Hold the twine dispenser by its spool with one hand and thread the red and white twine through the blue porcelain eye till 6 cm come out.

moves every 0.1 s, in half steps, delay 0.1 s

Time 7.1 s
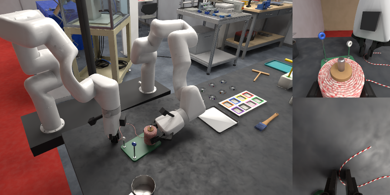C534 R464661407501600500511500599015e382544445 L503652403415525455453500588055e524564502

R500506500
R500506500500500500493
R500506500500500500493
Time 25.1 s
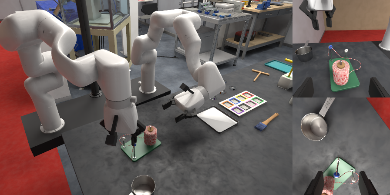C534 R480620368502600500402502521060e393550431 L524628414415527455453500588089e525555516

R502492501498500504500
hold
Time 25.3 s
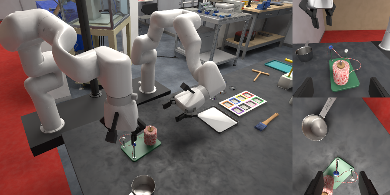C534 R480619368501600500402501521060e394550431 L524629414415527455453500588089e525555516

hold
hold
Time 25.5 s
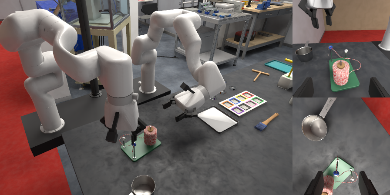C534 R480619368500600500402500521060e394550431 L524628414415527455453500588089e525555516

hold
hold
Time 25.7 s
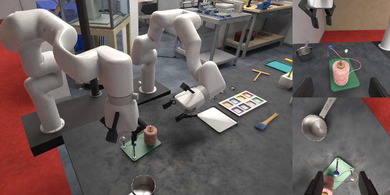C534 R480619368500600500402500521060e394550431 L524629414415527455453500588089e525555516

hold
hold
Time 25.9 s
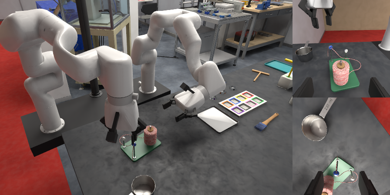C534 R480619368500600500402500521060e394550431 L524629414415527455453500588089e525555516

hold
hold
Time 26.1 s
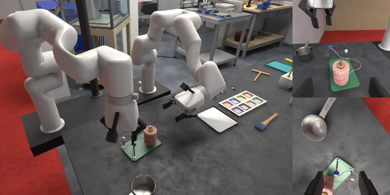C534 R480619368500600500402500521060e394550431 L524629414415527455453500588089e525555516

hold
hold
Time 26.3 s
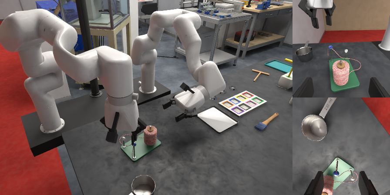C534 R480619368500600500402500521060e394550431 L524629414415527455453500588089e525555516

done
